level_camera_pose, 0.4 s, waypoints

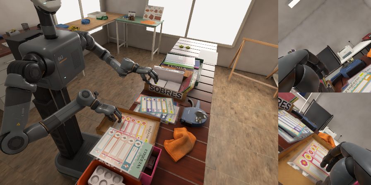R -108 688 594, 36 93 -10, 89 -37 -26, 30, tips 16 23 123, 26 70 124, 6 70 124, -13 40 67. L 117 580 837, 60 76 -26, -70 65 30, 30, tips 17 -23 124, 26 -70 125, 6 -70 125, -13 -40 67. Base. Camera 1662, 3 63 78, 100 -4 0
R473672399536593490589463474030t500500500i500500500m500500500r500500500 L529645459560576474430565530030t500500500i500500500m500500500r500500500 B500500500

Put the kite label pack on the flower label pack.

R468658398563575480572434477031i500501500r500500499
